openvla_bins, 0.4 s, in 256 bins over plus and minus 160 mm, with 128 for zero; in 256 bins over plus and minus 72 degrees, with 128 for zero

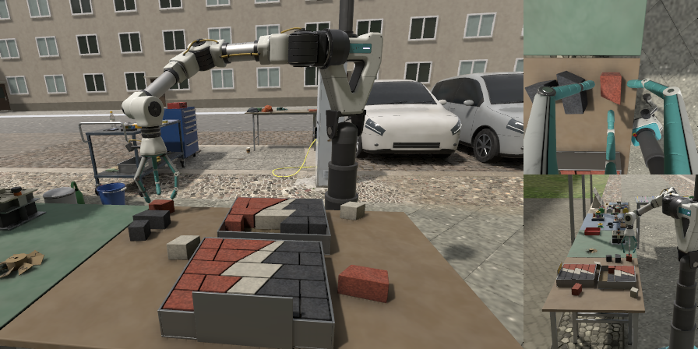R -349 73 973, 3 96 28, 60 -24 77, 73, tips 0 -42 200, 37 21 200, -37 22 200. Base. Camera 404, -2 -96 -28

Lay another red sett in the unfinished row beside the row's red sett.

127 138 132 128 128 128 93 128 132 128 124 126 128 131 126 128 128 128 128
